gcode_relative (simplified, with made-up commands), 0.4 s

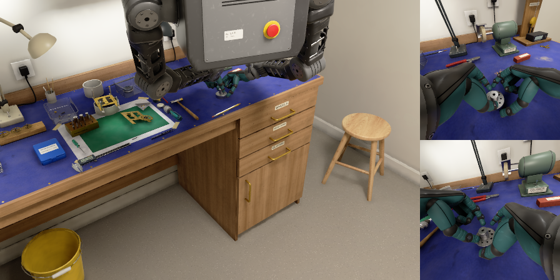R 537 -131 24, -17 69 -70, 97 24 0, 44, tips 15 6 124, 15 87 125, 6 43 73, -10 41 65. L 529 -110 46, 12 -45 -89, -96 -29 1, 18, tips 16 -24 124, 15 -70 125, 6 -43 73, -10 -40 65. Base. Camera -977 360 857, 79 -22 -57, -28 -96 -3

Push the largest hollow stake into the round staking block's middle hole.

T1 G91 G1 X-6.9 Y-30.7 Z28.5 A0.0 B0.0 C0.0 S62.2
T1 M100 (thumb) 0.0 -10.8 0.0
T1 M100 (index) -0.1 11.0 0.1
T1 M100 (middle) 0.0 -0.1 1.1
T2 G91 G1 X-29.7 Y11.0 Z23.8 A0.0 B0.0 C0.0 S38.4
T2 M100 (thumb) 0.0 14.2 0.0
T2 M100 (index) 0.0 -14.1 0.1
